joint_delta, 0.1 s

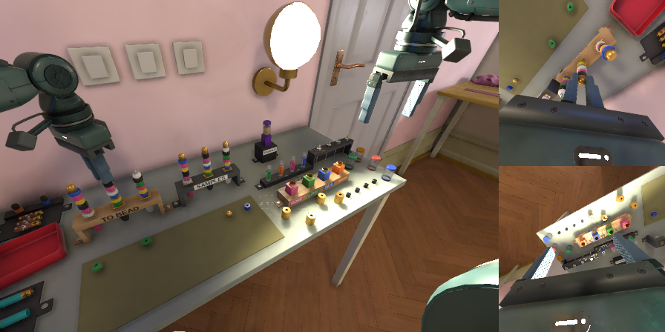R joints -23 126 27 82 -57 94 -171, 439 -445 1032, 0 0 -100, 0 100 0, 110. L joints 103 31 -94 75 100 -95 -1, 548 176 921, 0 -1 -100, 71 71 0, 15. Torso joints 264. Base. Camera 112 -26 1208, 77 -24 -59, -30 -96 0

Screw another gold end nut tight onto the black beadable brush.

R498501500500500499500500 L490498509496490496207485 B500500500
